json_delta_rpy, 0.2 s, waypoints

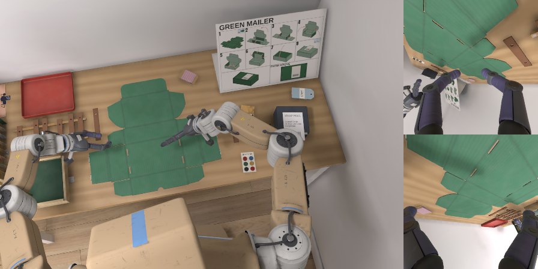R 527 -104 120, 34 39 -85, -56 81 14, 126, tips 0 -101 127, 0 102 129. L 538 189 110, 23 -64 -74, 74 61 -30, 40, tips 0 29 146, 0 -28 146. Base. Camera 9 -77 1438, 34 -7 -94, -18 -98 0

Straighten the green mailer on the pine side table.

{"right": {"position": {"x": -19.0, "y": 13.6, "z": -26.5}, "rotation": {"roll": -6.6, "pitch": 5.5, "yaw": 2.2}, "thumb": {"thumb_x": 0.0, "thumb_y": -0.1, "thumb_z": -0.1}, "index": {"index_x": 0.0, "index_y": 0.2, "index_z": -0.2}}, "left": {"position": {"x": 2.8, "y": 3.7, "z": -0.6}, "rotation": {"roll": 1.1, "pitch": -0.4, "yaw": -0.9}, "thumb": {"thumb_x": 0.0, "thumb_y": 0.0, "thumb_z": 0.1}, "index": {"index_x": 0.0, "index_y": -0.7, "index_z": -0.2}}}
